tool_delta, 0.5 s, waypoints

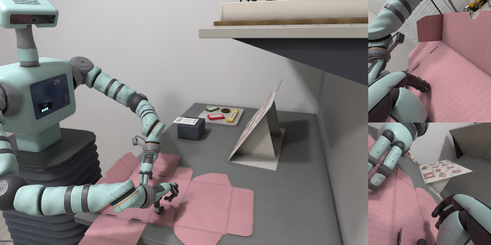R -64 556 667, 28 92 26, 67 -39 63, 28, tips 14 11 91, 13 67 91, 5 37 63. L -150 565 780, 0 100 -3, 13 3 99, 81, tips 14 7 102, 18 -89 104, 4 -90 105. Base. Camera 578, -1 39 92, 100 3 0

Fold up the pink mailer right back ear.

R486488433476500500501t499499500i500500500m500500499 L500502511498501500499t502499501m500505502 B500500500
